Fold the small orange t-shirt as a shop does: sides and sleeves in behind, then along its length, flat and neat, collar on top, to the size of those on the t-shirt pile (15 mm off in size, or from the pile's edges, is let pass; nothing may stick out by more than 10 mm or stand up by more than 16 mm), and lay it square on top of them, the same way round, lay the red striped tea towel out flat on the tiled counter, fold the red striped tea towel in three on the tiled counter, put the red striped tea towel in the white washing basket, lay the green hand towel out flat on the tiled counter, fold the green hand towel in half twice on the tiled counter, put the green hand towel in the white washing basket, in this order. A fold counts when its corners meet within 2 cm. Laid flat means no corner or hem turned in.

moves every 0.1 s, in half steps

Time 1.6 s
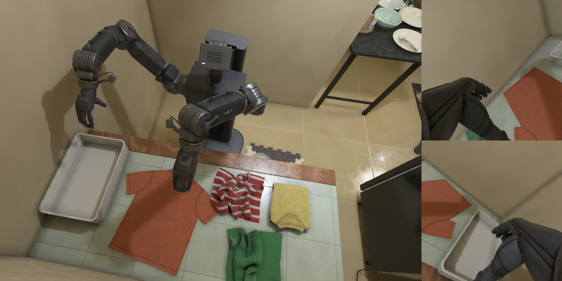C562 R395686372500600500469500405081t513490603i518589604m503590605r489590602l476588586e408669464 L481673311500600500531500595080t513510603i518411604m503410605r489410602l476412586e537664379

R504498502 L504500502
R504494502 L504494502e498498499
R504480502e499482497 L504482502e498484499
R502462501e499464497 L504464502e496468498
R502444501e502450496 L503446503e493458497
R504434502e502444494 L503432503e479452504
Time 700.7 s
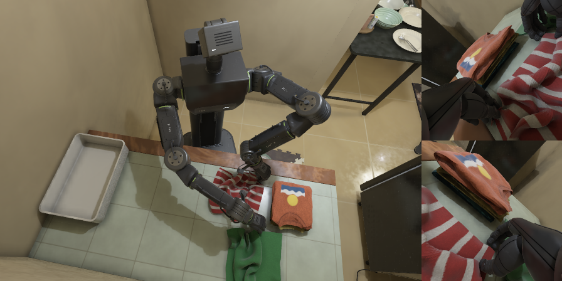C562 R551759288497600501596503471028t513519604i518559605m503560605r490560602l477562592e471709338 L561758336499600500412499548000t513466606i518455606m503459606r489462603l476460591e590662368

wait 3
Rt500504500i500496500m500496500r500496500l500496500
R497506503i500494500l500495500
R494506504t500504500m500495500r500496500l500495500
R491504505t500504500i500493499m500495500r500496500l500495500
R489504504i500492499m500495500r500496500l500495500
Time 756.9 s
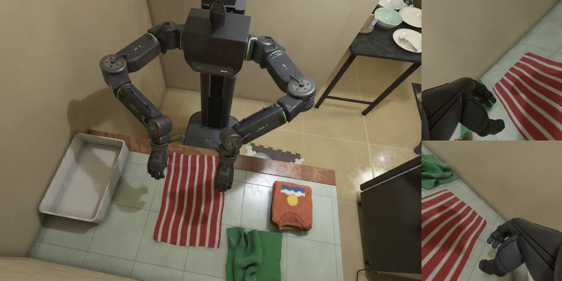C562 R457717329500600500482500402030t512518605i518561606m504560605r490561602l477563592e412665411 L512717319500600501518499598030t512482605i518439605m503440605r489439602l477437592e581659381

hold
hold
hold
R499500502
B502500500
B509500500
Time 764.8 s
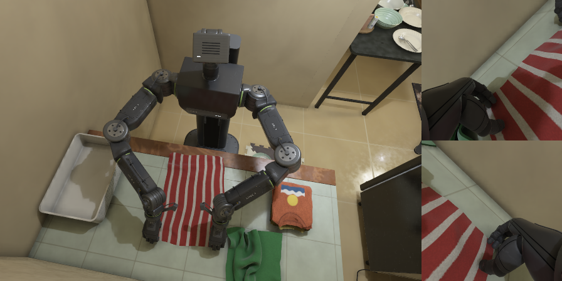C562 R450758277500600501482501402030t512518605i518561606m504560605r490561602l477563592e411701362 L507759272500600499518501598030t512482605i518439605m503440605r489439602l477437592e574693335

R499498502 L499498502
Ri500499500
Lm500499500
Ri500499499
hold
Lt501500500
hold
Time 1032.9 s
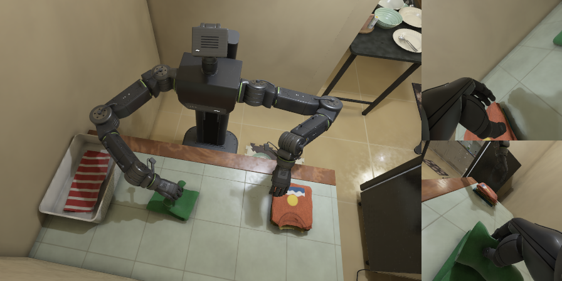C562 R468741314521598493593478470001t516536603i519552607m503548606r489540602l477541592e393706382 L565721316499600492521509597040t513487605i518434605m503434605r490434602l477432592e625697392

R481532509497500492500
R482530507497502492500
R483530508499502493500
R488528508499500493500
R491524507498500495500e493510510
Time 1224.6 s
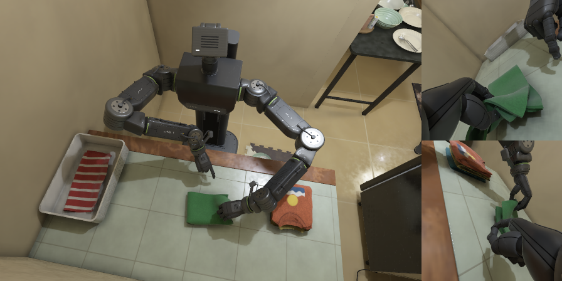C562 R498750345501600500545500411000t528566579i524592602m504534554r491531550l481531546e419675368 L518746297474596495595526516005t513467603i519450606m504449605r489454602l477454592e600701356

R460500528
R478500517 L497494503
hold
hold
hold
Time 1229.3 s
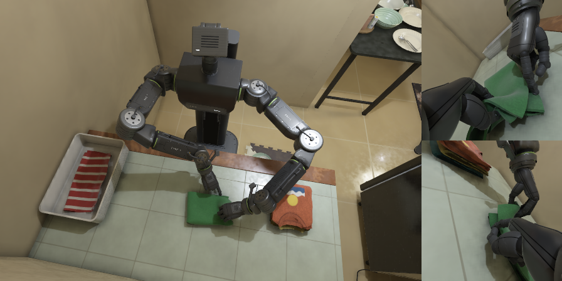C562 R507759327501600500545499411000t528566579i524593602m504534554r491531550l481531546e428683362 L519752297474596495595526516005t513468603i518450606m503449605r489455602l477454592e600704356

Ri500496502 Lt500495499i500506498m500503499
Ri500497501 Lt500496499l500501500
Lt500496499i499504499
Lt500496499
Ri500496501 Lm500502499
Lt500496499r501502500
Lt500497499i500503499
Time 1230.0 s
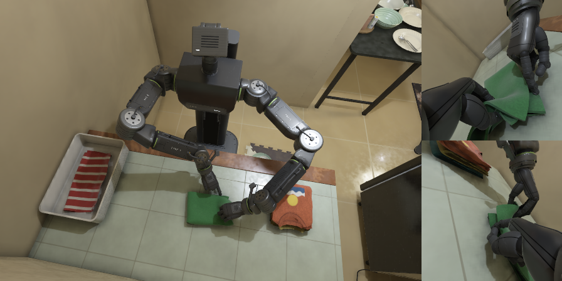C562 R507759327501600499545499411000t528566579i524593602m504534554r491531550l481531546e428683362 L519752297474596495595526516007t513470604i517451606m503450605r489456603l476455592e600704356

Ri500496501 L498494504
L497488503
L497484503t500497499i500502499
Ri500495501 L497482503
L497484503m500501500
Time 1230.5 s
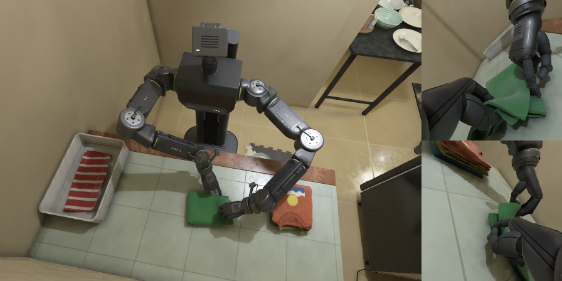C562 R507759327501600500545499411000t528566579i524592601m504534554r491531550l481531546e428683362 L519750297474596495595526516007t513471604i517451605m503450605r490457603l476455592e600703356

L495484502
Ri499496502 L495484502
L495484502
L497484503
L497482503i500502500
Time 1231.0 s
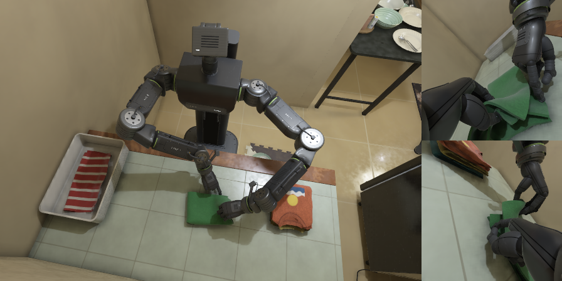C562 R507759327501600500546499411000t528566579i524592602m504534554r491531550l481531546e428683362 L518747297474596495595526516007t513471604i517451605m503450606r490457603l476455592e600702356

L497482503t500498500
L495482502
L495484502
L497484503t500497499
L497484503m500502499l500501500
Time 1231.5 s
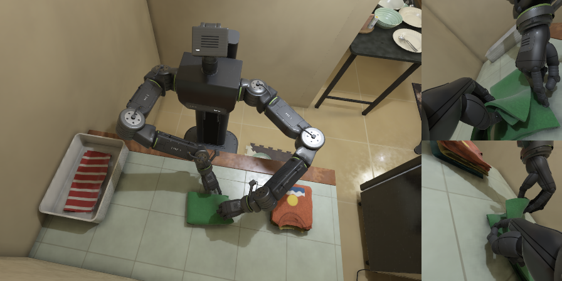C562 R507759327501600500546499411000t528566579i524592602m504534554r491531550l481531546e428683362 L518743297474596495595526516007t513471605i517452606m503451606r490457603l476455592e600701356

L497486503
L497490501
L497494501
Lm500501500
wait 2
R497496503 L497496503t500493498i500504498m500502499
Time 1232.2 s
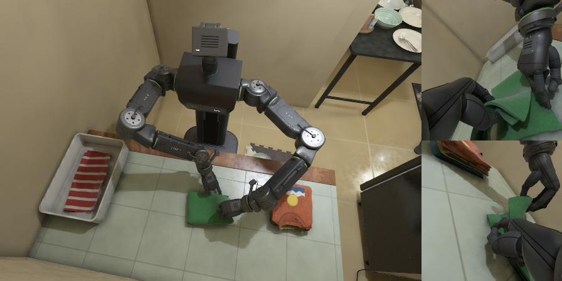C562 R507759327501600500546499411000t528566579i524592602m504534554r491531550l481531546e428683362 L517742297474596495595526516007t513471605i517452606m503451606r490457603l476456592e600700356

R498490506 L495492502t501490497i500506498m500503499
R498484506501502503500 L492488503
R499482508 L492486503t501490497
R500480511i500499500 L489486504
R498480514502500501500i500503499 L487484505
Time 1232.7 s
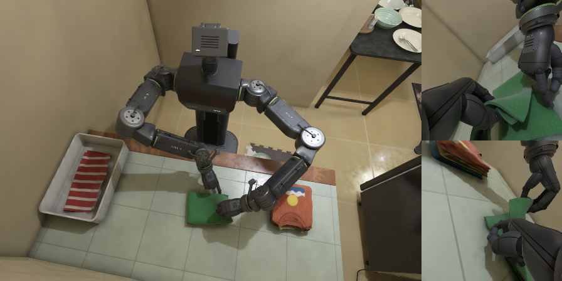C562 R507757327500600500545500411000t528566579i524589603m504534554r491531550l481531546e428681363 L516740297474596495595526516005t513470604i518452605m503451606r490457603l476456592e600699355

R494478519 L482482506e487486490
R487476525 L481478505
R482476532 L476476505
R479478539 L473474506
R477484538 L469470506
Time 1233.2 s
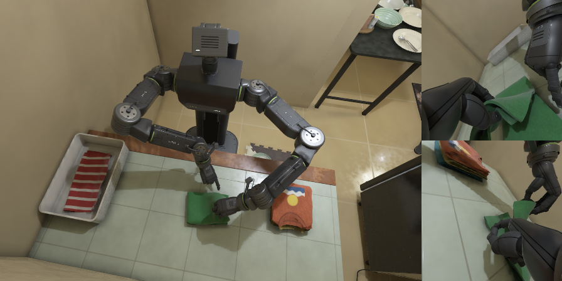C562 R504752333500600500545501411000t528566579i524592602m504534554r491531550l481531546e425678365 L512736298474596495595526516005t513470604i518452606m503451606r490457603l476456592e598696354

R478490536 L466468507
R480494531e485486511 L462466508
R484496528e490488509 L459466509
R485498526e491492507 L457468510
R487498525e489498506 L457470508
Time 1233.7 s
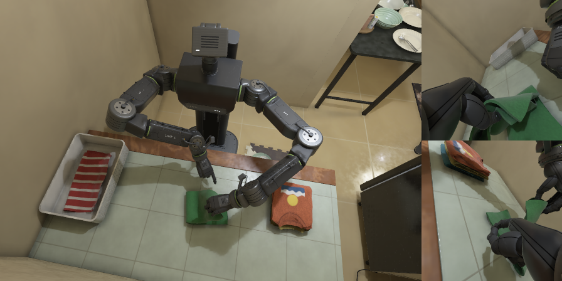C562 R500751339500600500545501411000t528566579i524592602m504534554r491531550l481531546e421675367 L504729299474596495595526516005t513470604i518452606m503451606r490457603l476456592e594692352

R487500525 L457474508
R488500523 L457478508
R489498521 L457480508
R488498519 L457482508
R490498518 L458484506e471484487
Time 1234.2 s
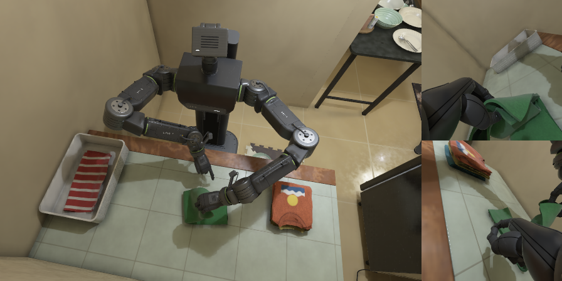C562 R498751343500600501545501411000t528566579i524592602m504534554r491531550l481531546e418675369 L496725300474596495595526516005t513470604i518452606m503451606r490457603l476456592e588690349

R491500516 L458484506e469484487
R492500514 L460486507e469486487
R493500512 L460488507e469492487
R493500510 L463490506e472490490
R496498509 L465490507
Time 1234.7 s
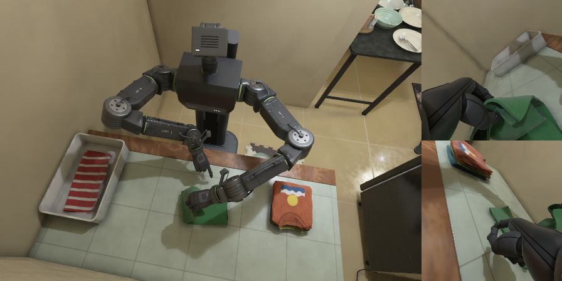C562 R496751346500600501545501411000t528566579i524592602m504534554r491531550l481531546e417675369 L487722301474596495595526516005t513470604i518452606m503451606r490457603l476456592e582686346

R496498509 L467492506
L469492506
hold
L489498504
hold
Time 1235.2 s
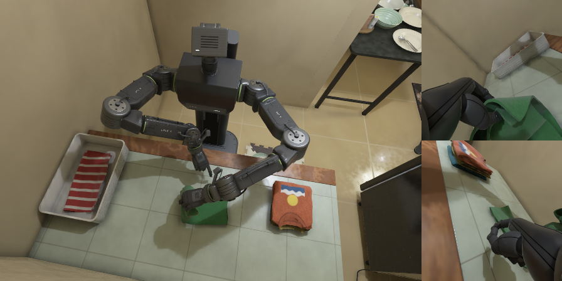C562 R496751346500600501545501411000t528566579i524592602m504534554r491531550l481531546e416675370 L482721301474596495595526516005t513470604i518452606m503451606r490457603l476456592e578685345

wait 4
L501498503
hold
hold
hold
L508500501
L517502501
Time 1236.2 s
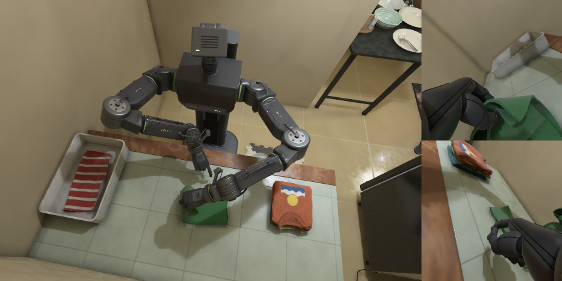C562 R496751346500600501545501411000t528566579i524592602m504534554r491531550l481531546e416675370 L483721301474596495595526516005t513470604i518452606m503451606r490457603l476456592e578685345

L526504500
L530506500
L535510500
L535512500
L537514501
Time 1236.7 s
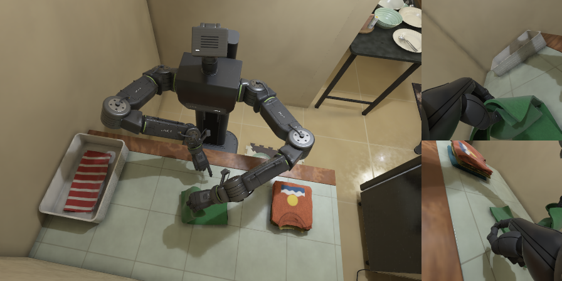C562 R496751346500600501545501411000t528566579i524592602m504534554r491531550l481531546e416675370 L489723301474596495595527516005t513470604i518452606m503451606r490457603l476456592e583687347

L537516501
L537518501e524510510
L537520501
L537522501
L537526501
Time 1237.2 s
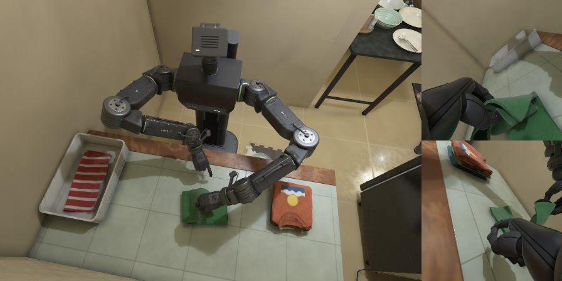C562 R496751346500600501545501411000t528566579i524592602m504534554r491531550l481531546e416675369 L498728300474596495595527516005t513470604i518452606m503451606r490457603l476456592e589690349

L537528501
L537530501
L534530502
L530532502
L525532502
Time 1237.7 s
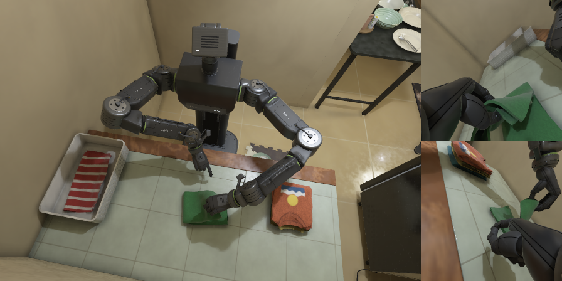C562 R496751346500600501545501411000t528566579i524592602m504534554r491531550l481531546e416675369 L505735300474596495595527516005t513470604i518452606m503451606r490457603l476456592e594694352

L523534501
L523532503
L521532502
L518532503
L516532503e505508504
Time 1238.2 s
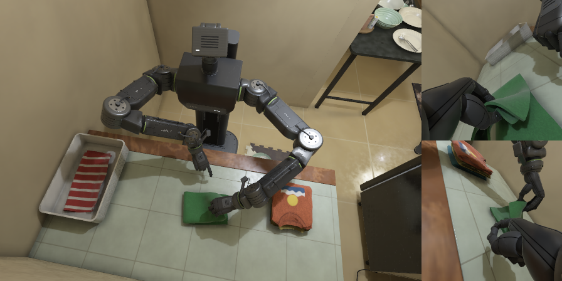C562 R496751346500600501545501411000t528566579i524592602m504534554r491531550l481531546e416675369 L510742300474596495595527516005t513470604i518452606m503451606r490457603l476456592e597699354

L512528503e502506501
L510524502
L506516502
L503508503
hold
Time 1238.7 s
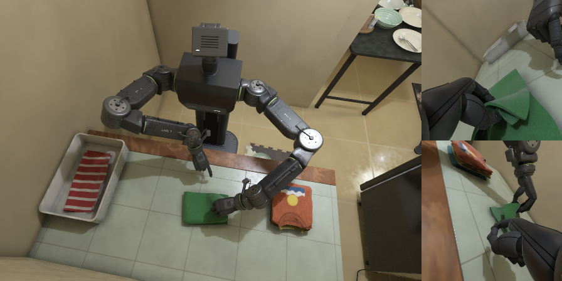C562 R496751346500600501545501411000t528566579i524592602m504534554r491531550l481531546e416675369 L511746300474596495595527516005t513470604i518452606m503451606r490457603l476456592e598700354

hold
hold
L499502502502500496500
L502506501502502494500
L502510501501502492500
L504512502502500490500
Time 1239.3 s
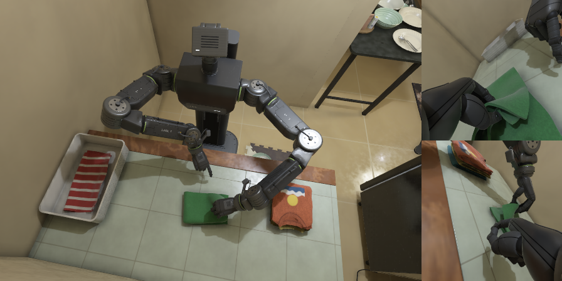C562 R496751346500600501545501411000t528566579i524592602m504534554r491531550l481531546e416675369 L512748300477597497596523516005t513470604i518452606m503451606r490457603l476456592e598700354

L504514502500500489500
L504516502501500487500
L502518501501500487500
L502518501503500488500
L502518501503502488500
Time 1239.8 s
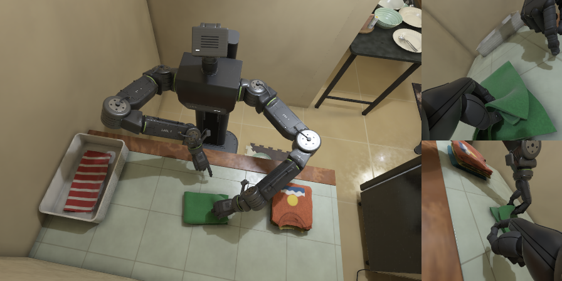C562 R496751346500600501545501411000t528566579i524592602m504534554r491531550l481531546e416675369 L513752300485599498598515516005t513470604i518452605m503451606r490457603l476456592e596699352

L502518501503502488500
L502516501500502489500
L499514502499500491500
L499510502
hold
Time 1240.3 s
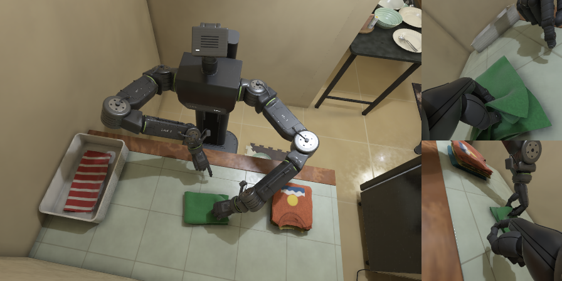C562 R496751347500600501545501411000t528566579i524592602m504534554r491531550l481531546e416675369 L514755299491600499598509515005t513470604i518453605m503451605r490457603l476456592e594699351

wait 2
Lt499505500
Lt499508501
Lt498508501
Lt497510501
Lt497510500
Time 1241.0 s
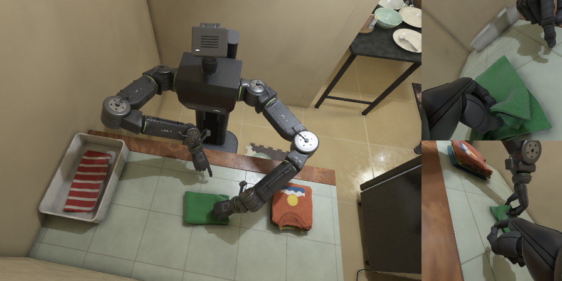C562 R496751346500600501545501411000t528566579i524592602m504534554r491531550l481531546e416675369 L514755299492600499598509515012t511480606i518456604m503454605r490458602l476456592e593699351

Lt498510500
Lt498510500
Lt498510500
Lt499509500
Lt499508499
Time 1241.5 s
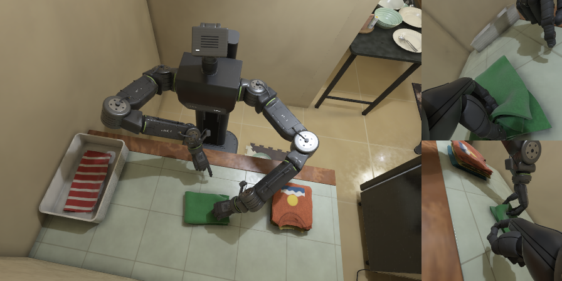C562 R496751346500600501545501411000t528566579i524592602m504534554r491531550l481531546e416675369 L514755299492600499598509515027t508496606i517457604m503454604r490458602l476456592e593699351

Lt499508499
Lt499507499
Lt499507499
Lt499508498
hold
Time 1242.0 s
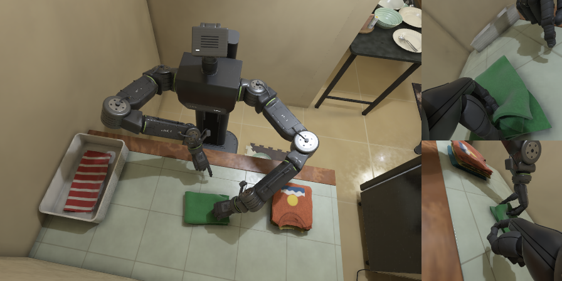C562 R496751346500600501545501411000t528566579i524592602m504534554r491531550l481531546e416675369 L514755299492600499598509515039t506507604i517457604m503454604r490458602l476456592e593699351

hold
hold
L498492504
L497486503
L497480503
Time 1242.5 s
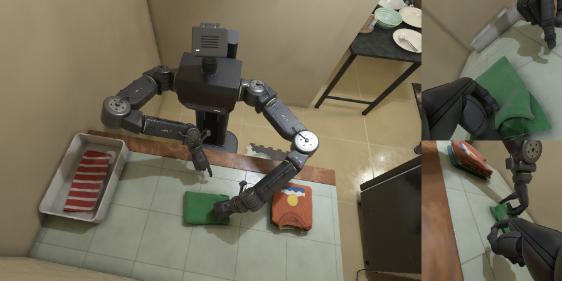C562 R496751346500600501545501411000t528566579i524592602m504534554r491531550l481531546e416675369 L514754300492600499598509515042t506511602i517457604m503454604r490458602l476456592e594698351

L497478503
L497482503
hold
hold
hold
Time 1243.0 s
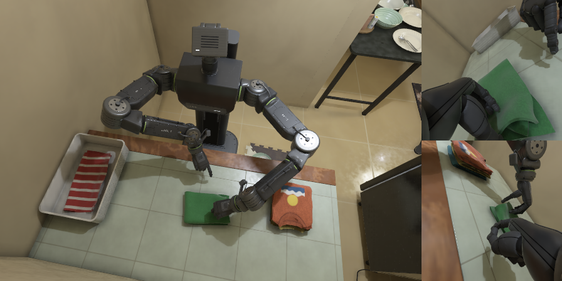C562 R496751346500600501545501411000t528566579i524592602m504534554r491531550l481531546e416675369 L513751300492600499598508515042t506511602i517457604m503454604r490458603l476456592e594697351

hold
L502490501501502498500t507482502i500475502m500474501r499476500l499478502
L504482500502504496500t507488502i500467502m500469501r500470500l499468500
L506474501500506496500t505498501i500467500m501474500r500467499l501470497
L511472500501508494500t502510499i500478499m501480499r501478500l501483495
L513472501501508494500r500486499l502487495
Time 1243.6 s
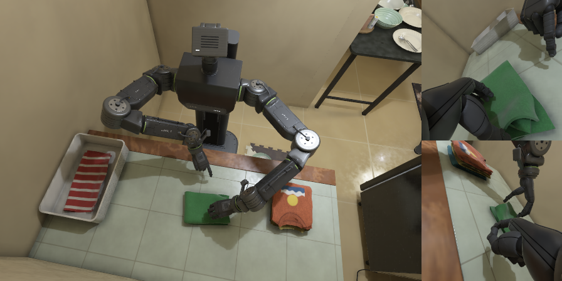C562 R496751346500600501545501411000t528566579i524592602m504534554r491531550l481531546e416675369 L514748299494600499599506512071t512504604i518419606m504421606r490421603l476423591e593696351

L515472500501508492500i500494499r500491499l501491496e493482497
L516478498501508492500e496482500
L518482499499508491500
L521486502499508491500
L524490506499508491500
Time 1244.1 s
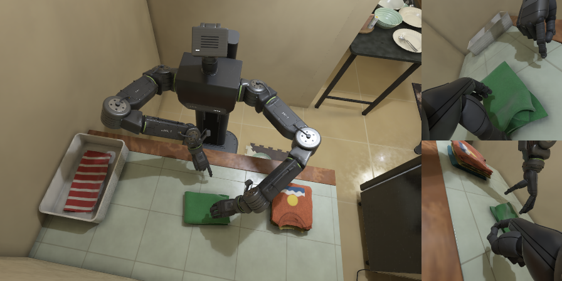C562 R496751346500600501545501411000t528566579i524592602m504534554r491531550l481531546e416675369 L518744299499600500600501506080t513509604i518413605m504414605r490412602l477414587e593693351

L527492509501508494500
L528492510501508494500
L529494513501508494500
L530494515501508492500
L530496517501508494500
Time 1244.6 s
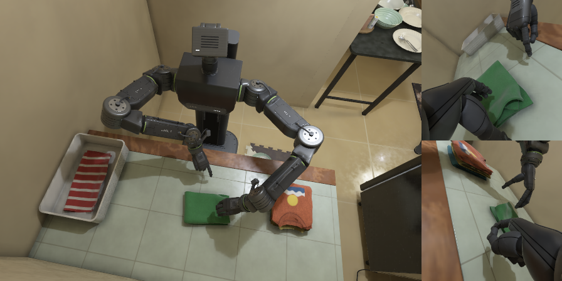C562 R496751346500600501545501411000t528566579i524592602m504534554r491531550l481531546e416675369 L525743301504600500600496501080t513509604i518413605m504413605r490412602l477414587e596692353

L529496519501508494500
L527498518501506494500
L524498515501506494500
L515498511
hold
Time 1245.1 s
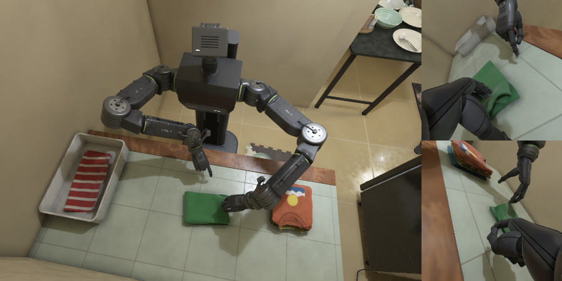C562 R496751346500600501545501411000t528566579i524592602m504534554r491531550l481531546e416675369 L531742303508600500600492496080t513509604i518413605m504413605r490412602l477414587e599692355

hold
hold
L497506503
L493512501
L493518501498500499500
L493518501
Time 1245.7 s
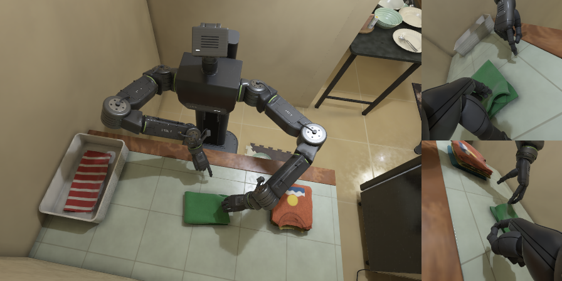C562 R496751346500600501545501411000t528566579i524592602m504534554r491531550l481531546e416675369 L530744304509600500600491496080t513509604i518413605m504414605r490412602l477414587e598693355

L495516502
L495514502
L497512503
L498512504500498500500
L500512504e498496499
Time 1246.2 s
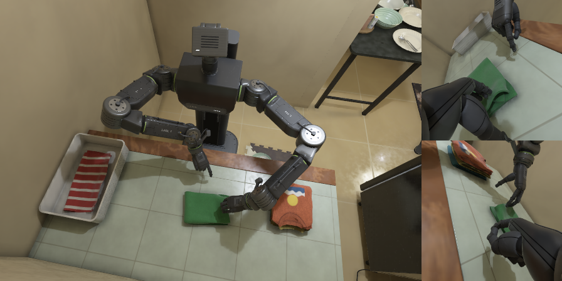C562 R496751346500600501545501411000t528566579i524592602m504534554r491531550l481531546e416675369 L530748304509600500600491496080t513509604i518413605m504413605r490412602l477414587e598694355

L500512504e498496499
L500510504
L502508505
L503508508
L503506508
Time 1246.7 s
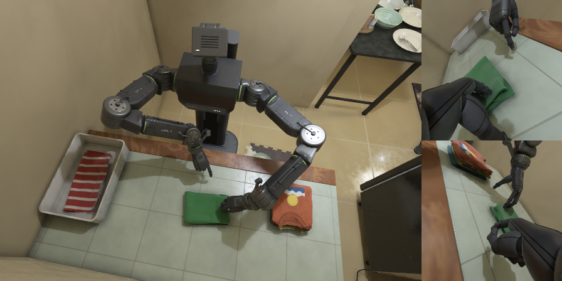C562 R496751346500600501545501411000t528566579i524592602m504534554r491531550l481531546e416675369 L530750304509600500600491496080t513509604i518413605m504413605r490412602l477414587e599694355

hold
hold
hold
L501500503
L501502503
L501504503
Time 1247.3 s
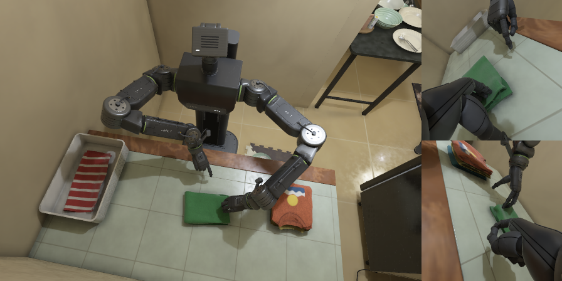C562 R496751346500600501545501411000t528566579i524592602m504534554r491531550l481531546e416675369 L531751305509600500600491497080t513509604i518413605m504413605r490412602l477414587e599694355

L500506504
L500506504
L500506504
L501504503
L501504503500502500500
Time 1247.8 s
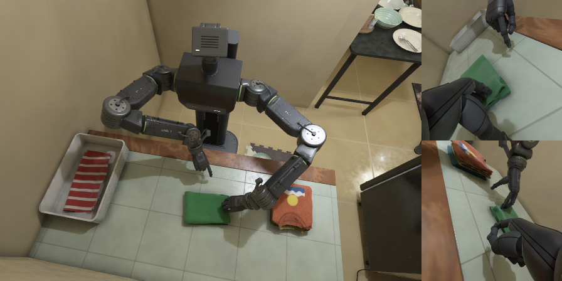C562 R496751346500600501545501411000t528566579i524592602m504534554r491531550l481531546e416675369 L531752305509600500600491497080t513509604i518413605m504413605r490412602l477414587e599695356

hold
hold
hold
L500484504499500506500
L501470503500500511500
L501466503500500515500
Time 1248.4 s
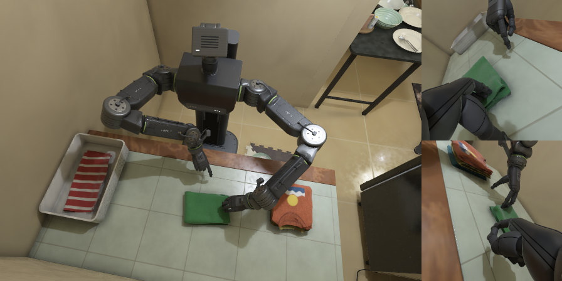C562 R496751346500600501545501411000t528566579i524592602m504534554r491531550l481531546e416675369 L531751305506600500600494496080t513509604i518413605m504413605r490412602l477414587e600695356

L501472503499502517500
L499484502500502520500
L496492498501502522500
L493498497501502522500
L491500496501502522500
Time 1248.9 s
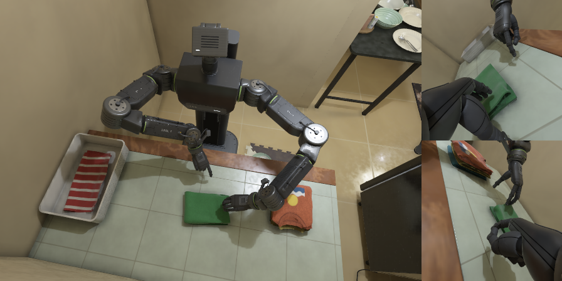C562 R496751346500600501545501411000t528566579i524592602m504534554r491531550l481531546e416675369 L531747305491600500599509494080t513509604i518413605m504413605r490412602l477414587e603698358

L489504495501502522500
L485504494501502522500
L485506494500500520500
L485506494499500517500
L490506498500500511500
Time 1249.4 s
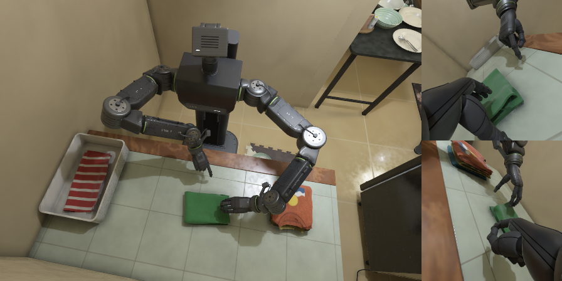C562 R496751346500600501545501411000t528566579i524592602m504534554r491531550l481531546e416675369 L528749303477597501597523493080t513509604i518413605m504413605r490412602l477414587e603702358

L494502499
hold
hold
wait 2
Lt501492501i501493497m500492499r499493499l499496497
Lt503479501i502488495m500485496r498485494l497495497
